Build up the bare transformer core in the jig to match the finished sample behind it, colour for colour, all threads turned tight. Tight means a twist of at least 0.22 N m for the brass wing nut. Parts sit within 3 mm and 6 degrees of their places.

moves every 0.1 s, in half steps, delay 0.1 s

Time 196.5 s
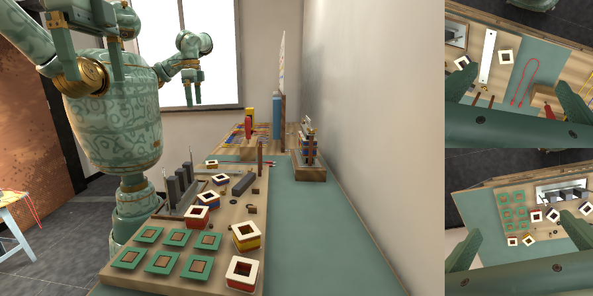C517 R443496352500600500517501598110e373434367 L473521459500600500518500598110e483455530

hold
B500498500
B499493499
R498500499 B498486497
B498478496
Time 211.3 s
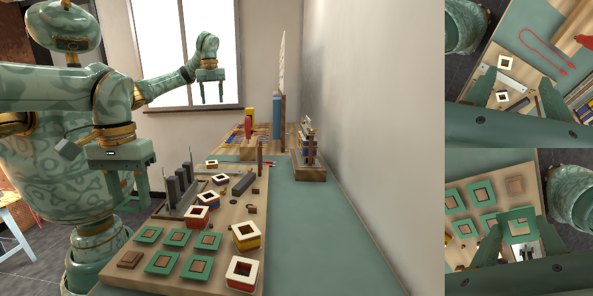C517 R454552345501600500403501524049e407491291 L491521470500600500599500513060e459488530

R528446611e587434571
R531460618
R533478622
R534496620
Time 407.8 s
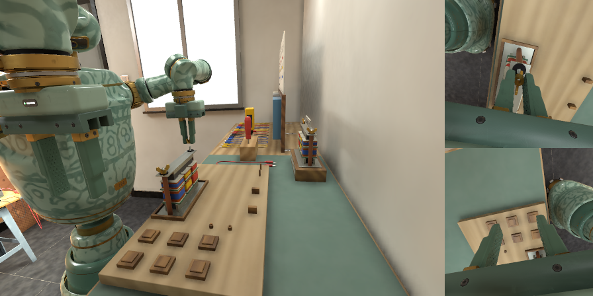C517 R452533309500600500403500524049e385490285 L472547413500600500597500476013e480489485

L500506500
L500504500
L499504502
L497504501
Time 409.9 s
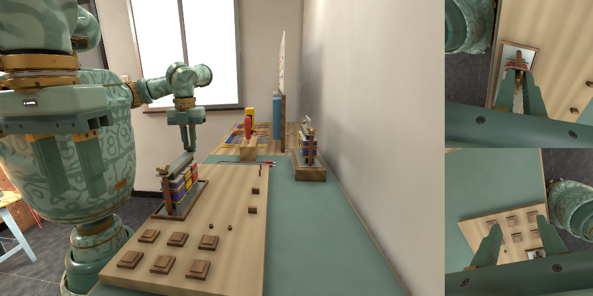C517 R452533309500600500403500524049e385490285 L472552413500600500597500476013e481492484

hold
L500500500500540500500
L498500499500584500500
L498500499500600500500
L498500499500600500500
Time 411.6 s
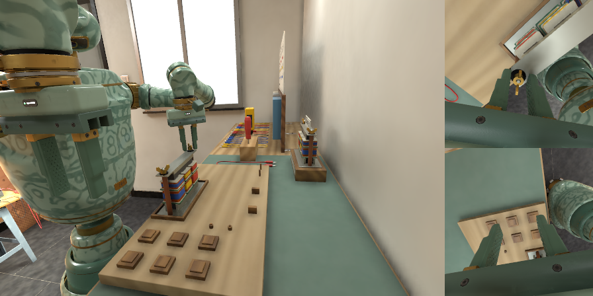C517 R452533309500600500403500524049e385490285 L471552413500600500408500460017e482516482

L500498500500400500500
L499498502500394500500
L499498502500394500500
L500498500500396500500e499466504
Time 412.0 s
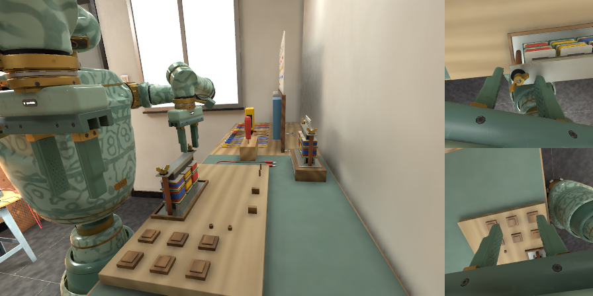C517 R452533309500600500403500524049e385490285 L472552413500600500453500412044e482508483

L500498500500394500500
L500498500500394500500
L499498502500396500500
L497500501499396502500
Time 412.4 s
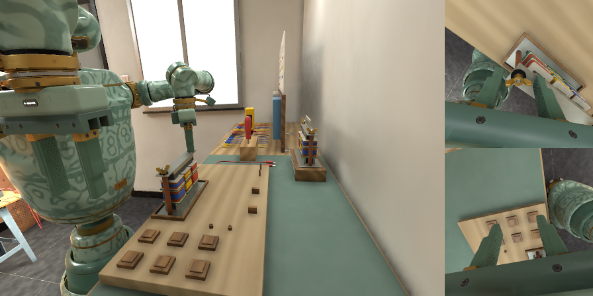C517 R452533309500600500403500524049e385490285 L472552413500600500530500405044e482500484

L497500501499396502500
L500498500500396500500
L500498500500396500500
L500498500500394500473
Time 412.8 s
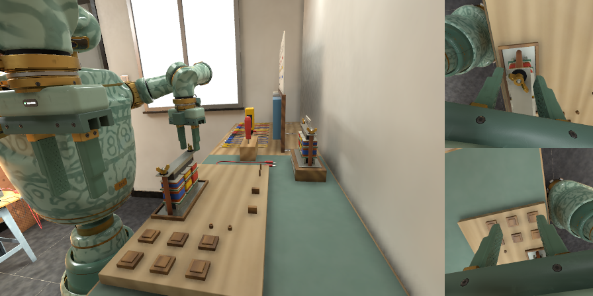C517 R452533309500600500403500524049e385490285 L472552413500600500593500463044e480488484

L497498501500394500500e491466496
L499498502500410500500
L499498502499486502500
L500498500500566500500
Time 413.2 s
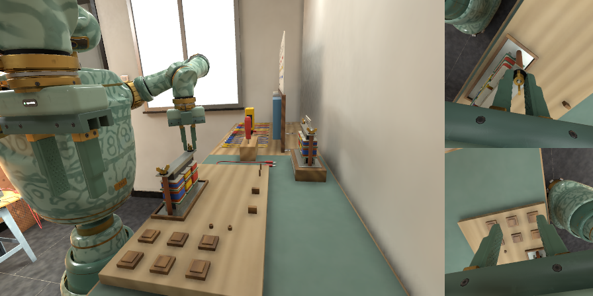C517 R452533309500600500403500524049e385490285 L472552413500600500598500519017e478482483

L500500500500606500500
L500500500500612500500
L499500502500612500500
L499500502500612500500
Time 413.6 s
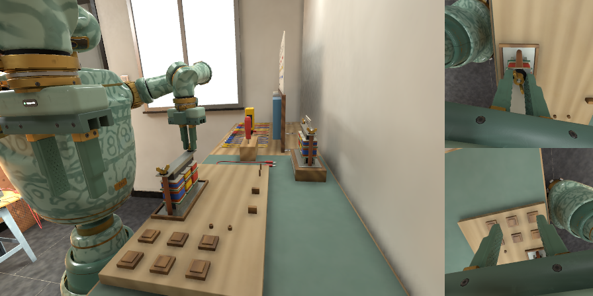C517 R452533309500600500403500524049e385490285 L472551413499600500584500447017e480490484

L500500500500612500500
L498500499500610500500
L498500499498610499500
L500500500498610499500
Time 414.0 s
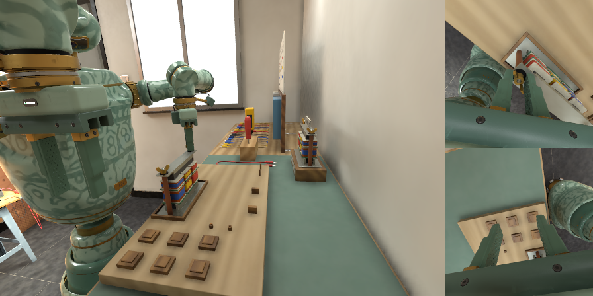C517 R452533309500600500403500524049e385490285 L472551413499600500506500400017e482501484

L499500502501610498500
L499500502501612498500e501548491
L497500501500612500500
L499500502500610500500
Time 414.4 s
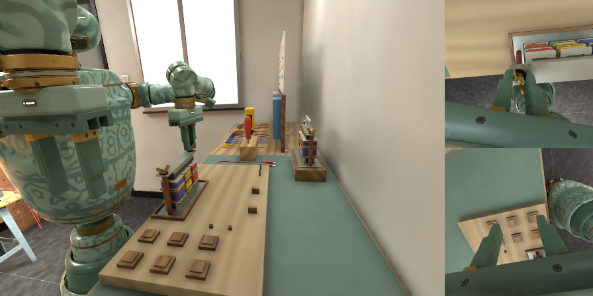C517 R452533309500600500403500524049e385490285 L472551413500600500430500429017e482511483

L500500500500610500500
L500500500500596500500e498526496
L499500502500518500500
L499500502500434500527
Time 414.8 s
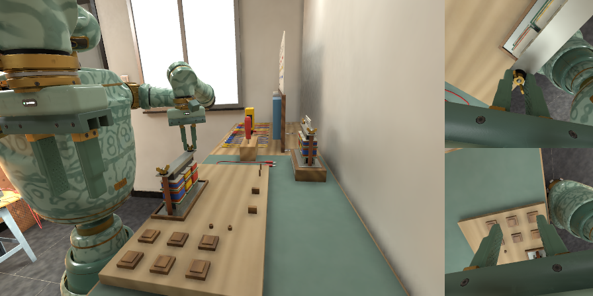C517 R452533309500600500403500524049e385490285 L472552413500600500403500476017e482515482

L500500500500396500500
L498500499500390500500
L499498502500388500500
L499498502500388500500
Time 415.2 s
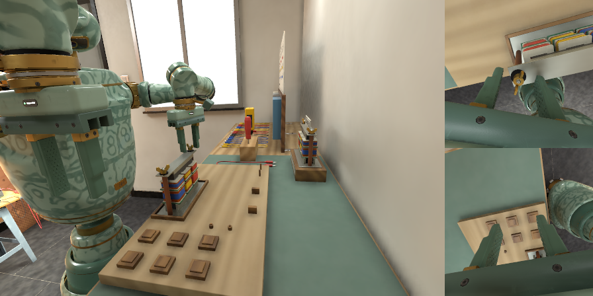C517 R452533309500600500403500524049e385490285 L472552413500600501450500413044e482505484

L500498500498388499500e498464503
L500498500498390499500
L497498501499390502500
L497498501499388502500
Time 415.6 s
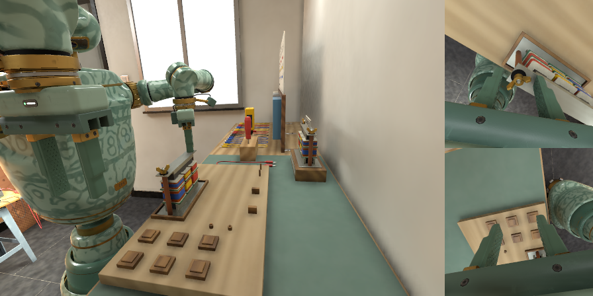C517 R452533309500600500403500524049e385490285 L472552413500600500522500402044e482498484

L499498502500390500500
L500498500500390500500
L500500500499390502500
L500500500499390502473
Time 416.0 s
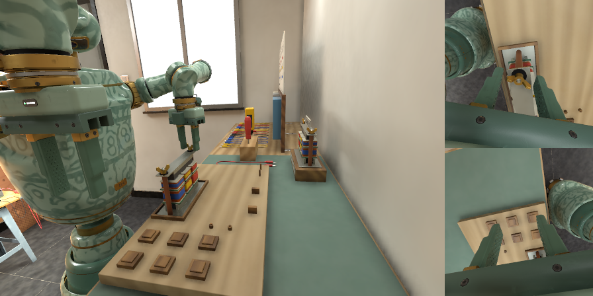C517 R452533309500600500403500524049e385490285 L472552413500600500592500460044e479486484

L497498501500390500500
L497498501502404501500
L499498502502482501500
L500498500500566500500
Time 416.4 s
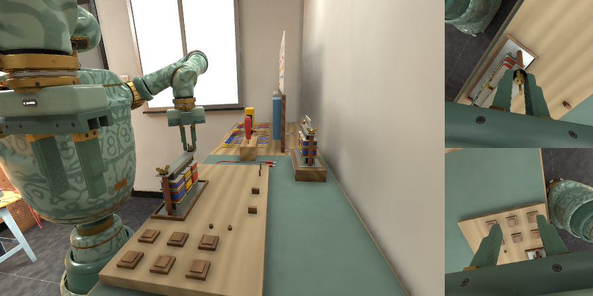C517 R452533309500600500403500524049e385490285 L471552413500600500599500514017e477479483

L500500500500604500500
L499500502500612500500
L499500502500614500497
L500500500500612500491
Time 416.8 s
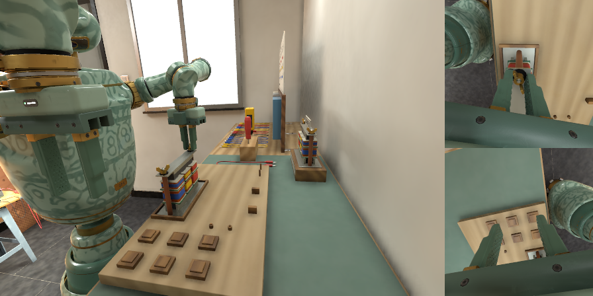C517 R452533309500600500403500524049e385490285 L472552413500600500578501438015e480489484

L500500500500610500500
L498500499498610499505
L498500499498612499500
L499500502500612500500
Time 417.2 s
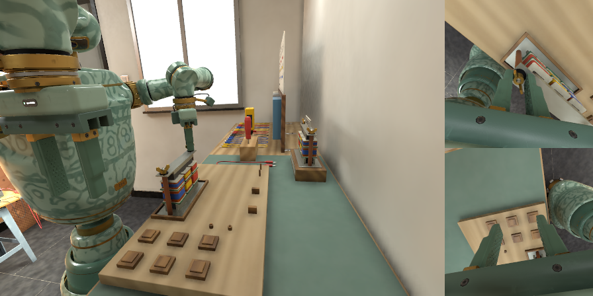C517 R452533309500600500403500524049e385490285 L472551413500600500517500401018e481496484

L499500502500610500497e503550495
L500500500500610500500
L500500500500612500500
L497500501500612500500
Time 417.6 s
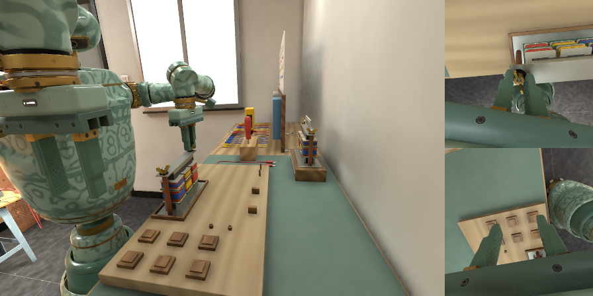C517 R452533309500600500403500524049e385490285 L472551413499600500438500422015e482506484

L499500502498610499500
L499500502498602499500e497546493
L499502502500564500500
L500502500500522500503
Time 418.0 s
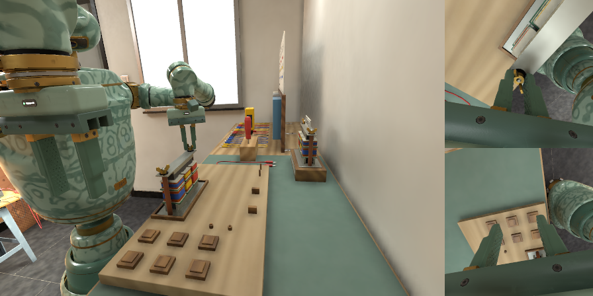C517 R452533309500600500403500524049e385490285 L472551413500600500401500487015e482515482

hold
hold
hold
hold
L499498502500454500500
